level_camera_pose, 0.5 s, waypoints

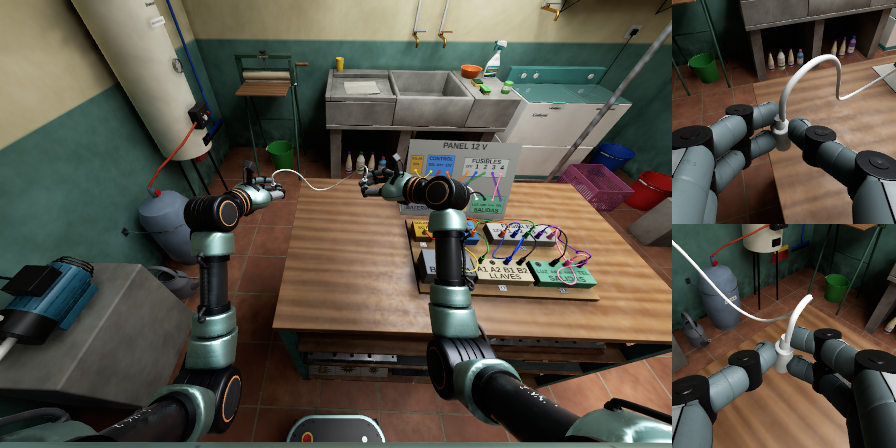R 86 425 539, -59 41 70, 73 -12 68, 5, tips 0 -13 145, 12 9 146, -12 9 146. L -169 425 519, 25 43 87, 95 9 -31, 4, tips 0 10 145, 12 -10 146, -12 -12 147. Base. Head 0 48. Camera 746, 0 74 67, 100 0 0
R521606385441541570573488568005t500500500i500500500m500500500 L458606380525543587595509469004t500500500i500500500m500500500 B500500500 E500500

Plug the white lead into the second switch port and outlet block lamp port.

R522606385441540570573489568000t500518491i500486494m500486494 L458606380525543587595509469000t500482491i500514494m500516494 B483354524
